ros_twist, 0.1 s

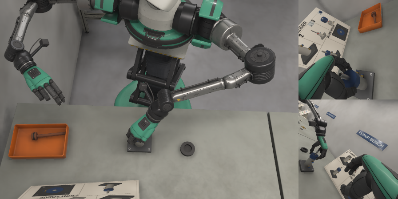R 526 -229 244, 29 50 -82, 38 72 57, 34, tips 15 22 124, 24 71 125, 6 71 126, -10 40 66, -22 39 59. L 516 73 106, -1 -1 -100, -83 55 1, 40, tips 15 -19 124, 25 -74 126, 6 -74 125, -10 -41 57, -22 -41 51. Base. Camera 881 223 1163, -44 -13 -89, -31 95 1

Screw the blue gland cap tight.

right_twist: {linear: {x: 0.000, y: 0.000, z: 0.000}, angular: {x: 0.00, y: 0.00, z: 0.00}}
right_gripper: {position: 0.035}
right_thumb: {thumb_x: 0.000, thumb_y: 0.000, thumb_z: 0.000}
right_index: {index_x: 0.000, index_y: 0.000, index_z: 0.000}
right_middle: {middle_x: 0.000, middle_y: 0.000, middle_z: 0.000}
right_ring: {ring_x: 0.000, ring_y: 0.000, ring_z: 0.000}
right_little: {little_x: 0.000, little_y: 0.000, little_z: 0.000}
left_twist: {linear: {x: 0.006, y: -0.002, z: 0.001}, angular: {x: -0.01, y: -0.02, z: -1.48}}
left_gripper: {position: 0.025}
left_thumb: {thumb_x: 0.000, thumb_y: 0.000, thumb_z: 0.000}
left_index: {index_x: 0.000, index_y: 0.000, index_z: 0.000}
left_middle: {middle_x: 0.000, middle_y: 0.000, middle_z: 0.000}
left_ring: {ring_x: -0.009, ring_y: -0.009, ring_z: -0.010}
left_little: {little_x: 0.000, little_y: 0.000, little_z: 0.000}
cmd_vel: {linear: {x: 0.000, y: 0.000}, angular: {z: 0.00}}
